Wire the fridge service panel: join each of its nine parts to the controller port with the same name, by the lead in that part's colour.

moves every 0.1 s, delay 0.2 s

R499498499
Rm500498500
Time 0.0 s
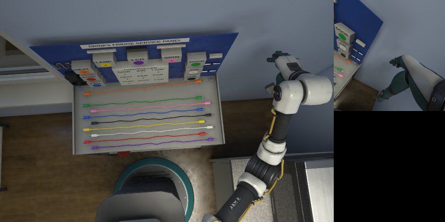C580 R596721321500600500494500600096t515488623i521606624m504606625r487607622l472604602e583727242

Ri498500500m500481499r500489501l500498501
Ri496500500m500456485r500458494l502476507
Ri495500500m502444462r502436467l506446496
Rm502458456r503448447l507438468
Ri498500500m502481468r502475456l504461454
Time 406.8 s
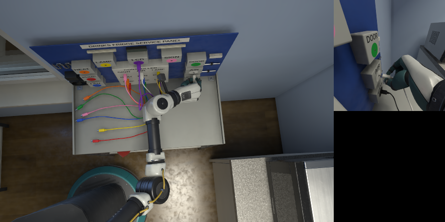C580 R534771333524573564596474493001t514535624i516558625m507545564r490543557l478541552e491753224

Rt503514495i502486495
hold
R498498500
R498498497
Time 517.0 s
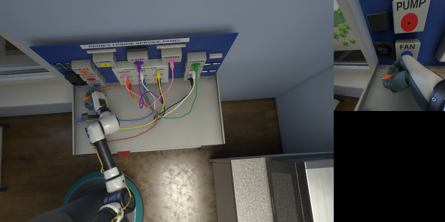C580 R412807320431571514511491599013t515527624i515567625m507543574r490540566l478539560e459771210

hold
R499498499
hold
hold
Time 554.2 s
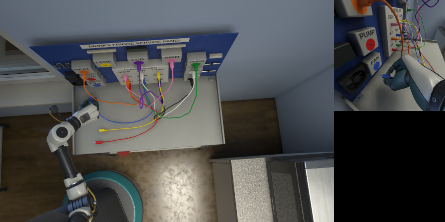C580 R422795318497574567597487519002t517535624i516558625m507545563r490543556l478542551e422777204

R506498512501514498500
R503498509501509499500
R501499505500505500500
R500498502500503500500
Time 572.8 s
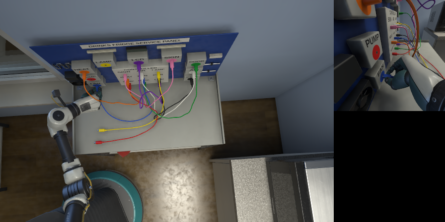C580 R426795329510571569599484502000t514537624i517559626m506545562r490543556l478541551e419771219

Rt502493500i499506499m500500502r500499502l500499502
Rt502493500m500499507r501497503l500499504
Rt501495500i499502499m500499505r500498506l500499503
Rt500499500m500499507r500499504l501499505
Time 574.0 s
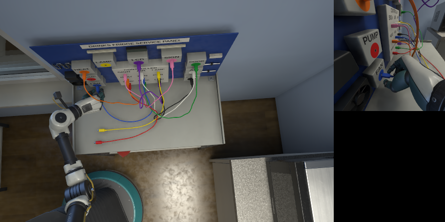C580 R427796328507572569599484506010t515529624i515565625m507543574r490540565l479539559e420772217

hold
Rt500504500i500495500
R500497498
Ri500495500
Rt500503500i500495500
Rt500503500i500495500
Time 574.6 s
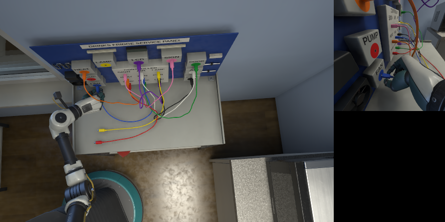C580 R427796328507572569599484506005t515532624i516561626m507543574r490540566l479539560e421772217

Rt500503500
Rt501506498i502492497
R499499499t502520493i504479491m500500498r500500497l500500498
Rt504532485i507468482m500500497l501500497
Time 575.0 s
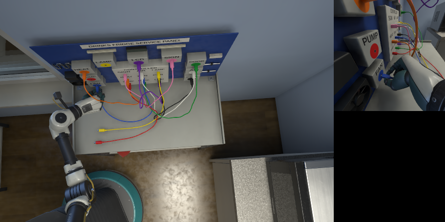C580 R427795328507572569599484506002t515534624i516559626m507543574r490540566l479539560e421772217

R499498499500499500500t505535482i507466480m500500497r500500497
Ri506465479m500500497r500500497l501501497
Rm500500497r500500497
R499498499m500500497l500500498
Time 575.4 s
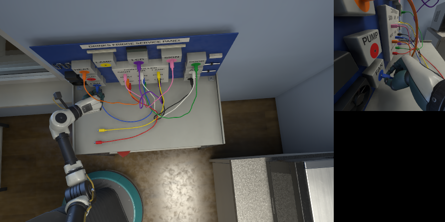C580 R427796328507572569599484506000t515535624i516557625m507543571r490540563l479539557e421772217

Ri507465480m500500497r500500497l500500498
hold
Rm500500497r500501497l500501498
hold
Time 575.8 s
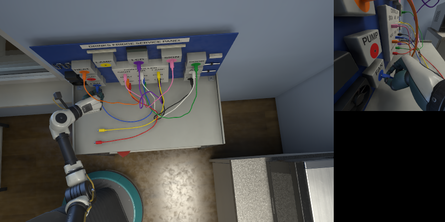C580 R427796328507572569599484507000t515536623i516557625m507544567r490540560l479540554e421772217

Rm500500497l500501498
R499498500500501500500t505534482i508463478m500501498r500501499
R498498501500503500500
R496498502501505500500t505535481i508463477m500501499r500501499l500501499
R495497505502507500500
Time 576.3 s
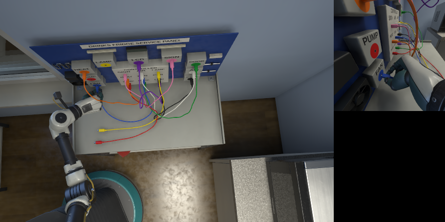C580 R427796328507572569599484506000t515536623i516557625m507544564r490541557l478541552e421772217

R494497507502508500500
R494497509502508500500r499502499
R494499511502507500500
R495500510t509533483
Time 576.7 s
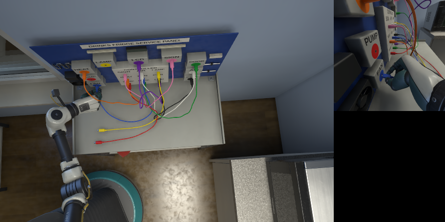C580 R426795328515571569599484496000t513538623i516558626m507545563r490542556l478542551e417770220

R496501508501501500500
R497503507t513530485i509460477
R498503507
R498501506500498501500
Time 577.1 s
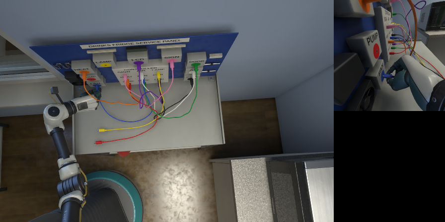C580 R426796329519570568598484490000t509540622i516559626m507545563r490543556l478542551e415767224

R498498505500497501500t510532483
hold
hold
R497499505500499500500
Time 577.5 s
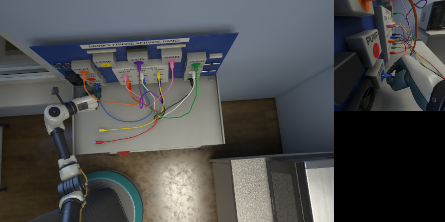C580 R426796329517571569598484491000t510539622i516559626m507545563r490543556l478542551e415767224

hold
hold
R501498503499491500500
R505497501498484500500
R505497500498486500500
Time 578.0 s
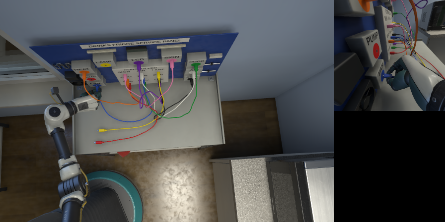C580 R426796329517571568598484492000t510540622i516560626m507545563r490543556l478542551e415768223

R502499499
hold
hold
hold
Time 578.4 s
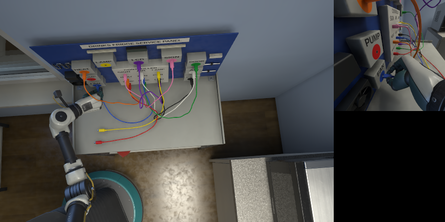C580 R427795329507572569599485507000t510539622i516559626m507545563r490543556l478542551e421771218

R498499500t509526488i507466483
R497500500t507520492i505472487
R497500500501500500500t507516494i504476490
R496500500t506513496i503480492
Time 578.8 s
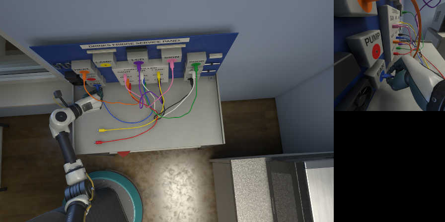C580 R427795329507572569599484506000t510539622i516559626m507545563r490543556l478542551e421771218

Rt506511496i502482493
Rt504510497i501483494
Rt504510497i502485495
Rt504509497i502486495
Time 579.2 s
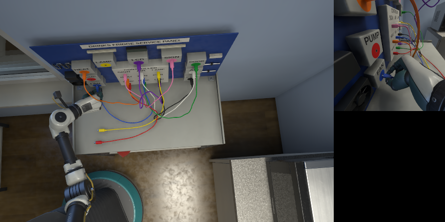C580 R426796329507572569599484506000t512537623i516559626m507545563r490543556l478542551e420771218

Rt504508498i502487496
hold
Rt503508498
R498498502t504518494i504479492m500500501r500499501l501499501
R497497502t506529487i507468484
Rt506533483i507463479
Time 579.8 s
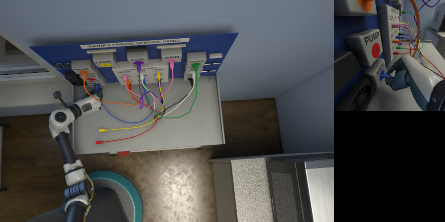C580 R426796329507572569599484506001t512537623i516559626m507545563r490543556l478542551e420771218

Rt506533483i506462479r500501500
R497498503i508462479m500500499r500501499l500501499
R496498504
R496498504i508461478
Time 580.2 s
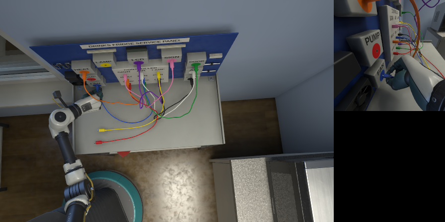C580 R426795329507572569599484506000t511539623i516559626m507545564r490542557l478541552e420771218

R496498505
hold
hold
hold
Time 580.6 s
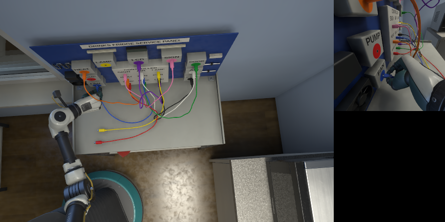C580 R426795329508572569599484506000t510539622i515560626m507545563r490543556l478542551e420771219

R495499505501503500500
R495499504501507500500
R495499505502509500500
R495498505502509500500
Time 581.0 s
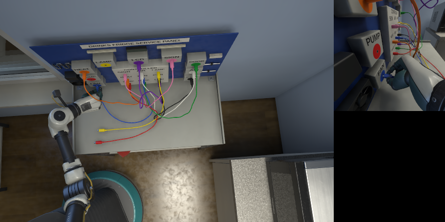C580 R426795329509572569599484504000t509540622i515560626m507545563r490543556l478542551e419770219

R495499504502507500500
R496501504502505500500t511530484
R496500504
R497499504500501501500
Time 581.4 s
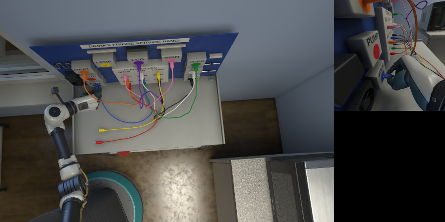C580 R426795330518570569598484490000t508540622i516560626m507545563r490543556l478542551e416768223

hold
hold
R497499502500498500500
R497499500500497500500
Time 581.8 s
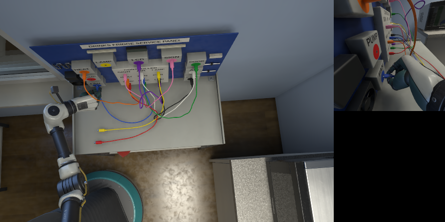C580 R426795330520570568598484488000t508541622i516560626m507545563r490543556l478542551e415767224

R498498500500495500500
R498498499500495500500
R497497499500495500500
R497497500
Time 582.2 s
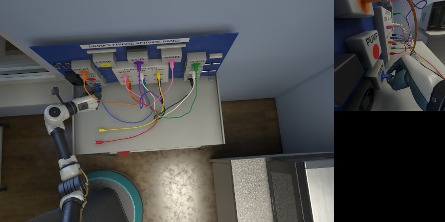C580 R426795329518571569598484491000t509540622i516560626m507545563r490543556l478542551e416768223

R497497501500498500500
R496497502
R496497503
hold
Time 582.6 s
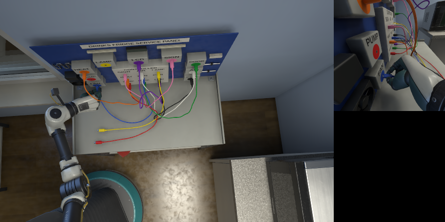C580 R426795329515571569599484495000t510540622i516560626m507545563r490543556l478542551e416769221

R496498503
hold
hold
R498499501500497500500t511527487i508463481
R499499499500495500500t510520492i506470487
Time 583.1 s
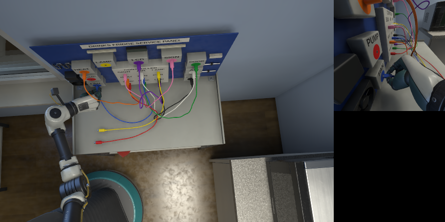C580 R426795329515571569599484495000t509540622i516560626m507545563r490543556l478542551e416769222

R500500499499494500500t508513495i504477491
R501499499499494500500t507510497i503481493
Rt505508498i502484495
R500499500t504507498i502487496
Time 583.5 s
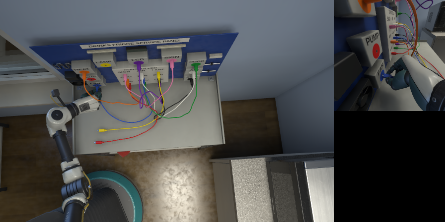C580 R426795329512572569599484500000t512538623i515560626m507545563r490543556l478542551e418770220

Rt504506498i502489497
Rt503506498i501491497
Rt503505499m500500501r500500501l501499501
Rt502505499i501492498m500500502
Rt502504499i501493498r500499502l501499502
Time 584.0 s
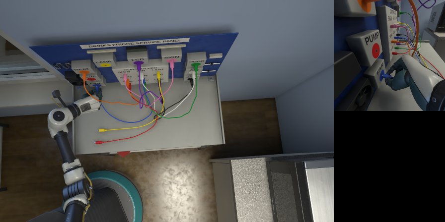C580 R426795329510572569599484503001t513536624i516559626m507545563r490543556l478542551e419771219

Rt503514495i503485495m499499503r500499502l500499502
R499497500t504526489i505473488
Rt506536481i508463479m499500500
Rm500501498r500501499l500501499
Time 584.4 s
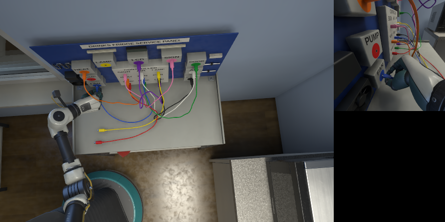C580 R426795329510572569599484503001t513536624i516559626m507545565r490542558l479541553e419771219

R498497501501501500500t506534482r500501498
R498497502501503500500i508462479m501500498l500501498
R497498503501504500500
R496499505501504500500
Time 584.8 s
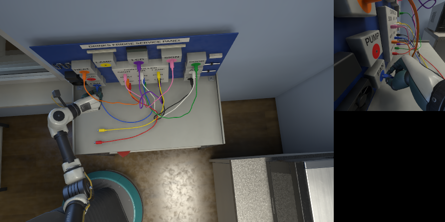C580 R426795329510572569599484502000t512538623i516558626m506545565r490542558l478541553e419771219

hold
R497499504501501501500
R497499504t509531484i508461477r500501499
R497498504500500500500
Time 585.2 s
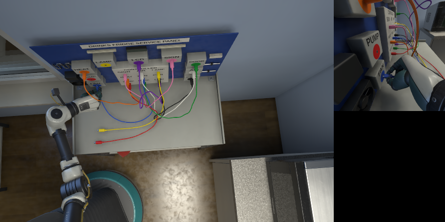C580 R426795329514571569599484497000t509540622i515559626m507545563r490543557l478542551e417769221

R497499504500500500500
hold
R496499504
R496499503t510528486i507464480
